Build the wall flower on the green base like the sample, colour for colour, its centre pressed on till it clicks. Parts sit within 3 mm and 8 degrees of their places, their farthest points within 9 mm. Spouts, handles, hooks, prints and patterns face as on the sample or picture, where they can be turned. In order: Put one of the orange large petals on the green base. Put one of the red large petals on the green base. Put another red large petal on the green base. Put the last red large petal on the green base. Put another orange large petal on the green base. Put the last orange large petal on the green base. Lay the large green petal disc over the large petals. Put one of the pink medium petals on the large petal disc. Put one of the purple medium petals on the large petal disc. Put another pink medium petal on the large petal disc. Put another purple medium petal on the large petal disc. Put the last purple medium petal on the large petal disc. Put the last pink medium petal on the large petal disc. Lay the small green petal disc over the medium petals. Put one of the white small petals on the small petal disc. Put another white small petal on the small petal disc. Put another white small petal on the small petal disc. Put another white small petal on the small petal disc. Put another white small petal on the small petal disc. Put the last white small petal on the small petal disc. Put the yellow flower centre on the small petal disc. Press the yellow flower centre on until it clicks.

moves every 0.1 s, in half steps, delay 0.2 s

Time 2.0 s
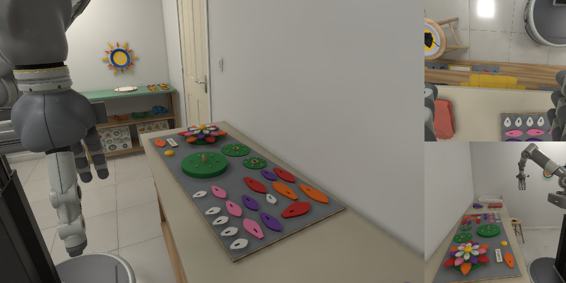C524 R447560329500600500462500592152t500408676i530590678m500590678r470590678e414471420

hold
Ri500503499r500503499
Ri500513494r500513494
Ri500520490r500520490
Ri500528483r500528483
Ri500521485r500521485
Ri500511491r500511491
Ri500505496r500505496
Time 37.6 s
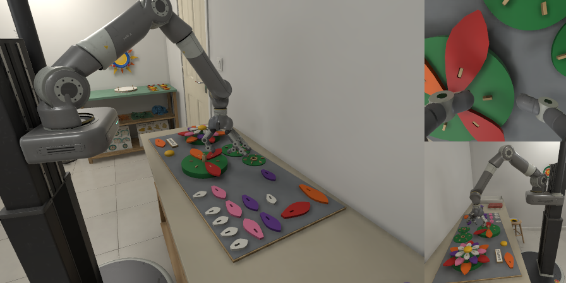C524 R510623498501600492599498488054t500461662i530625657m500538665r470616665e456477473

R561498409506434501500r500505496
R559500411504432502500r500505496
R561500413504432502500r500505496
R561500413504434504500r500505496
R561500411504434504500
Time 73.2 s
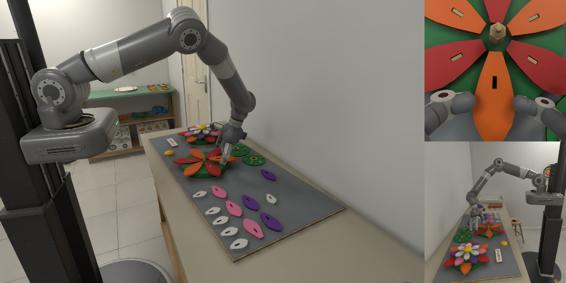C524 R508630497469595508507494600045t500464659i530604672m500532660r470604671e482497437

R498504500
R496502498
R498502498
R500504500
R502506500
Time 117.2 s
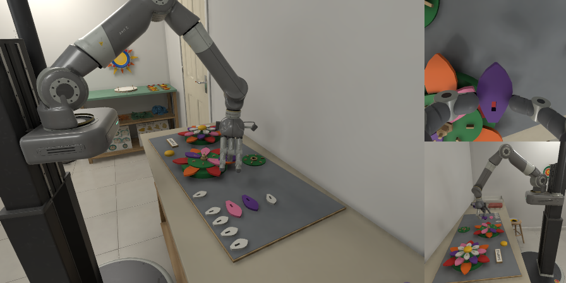C524 R510620484490599492514494401036t500468658i530614666m500527660r470615665e456475469

R462520594502460500500
R468520575500468500500
R476518554500476500500
R487512531502486500500
R495506514502494500500
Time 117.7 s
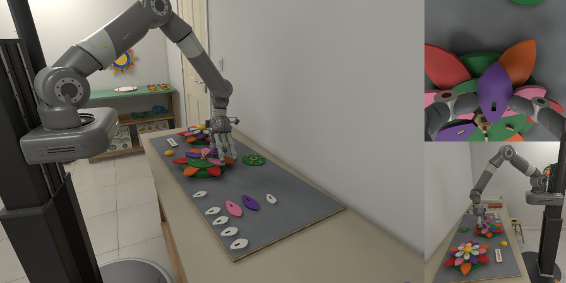C524 R502625504493599490543494410036t500468658i530614666m500527660r470615665e451480480

R499502506
hold
hold
hold
R502502498
R502504498
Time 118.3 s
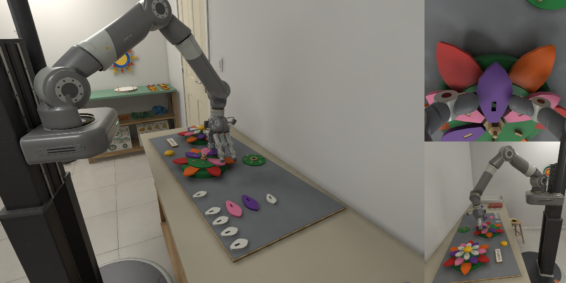C524 R501626506493599490545494411036t500468658i530614666m500527660r470615665e451481481

R502506498
R500506498
R500506498
R500506500
R500504498500498500500
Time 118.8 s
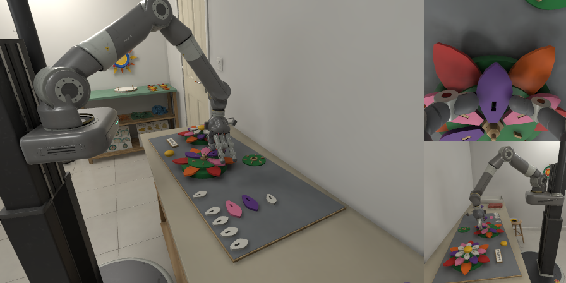C524 R502627505493599490545494411036t500468658i530614666m500527660r470615665e452482481

R500502496
R500502496
R498504500
R498506500
R500506500
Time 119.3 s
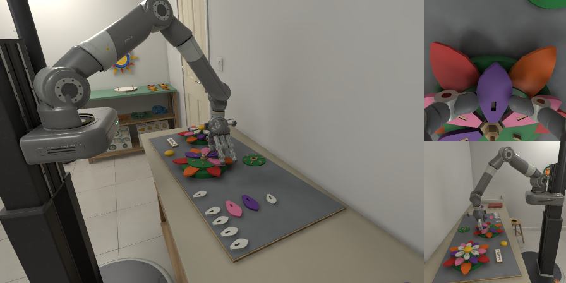C524 R501628505493599490546495411036t500468658i530614666m500527660r470615665e452482481

R502504500
R502504500
R500504500
hold
hold
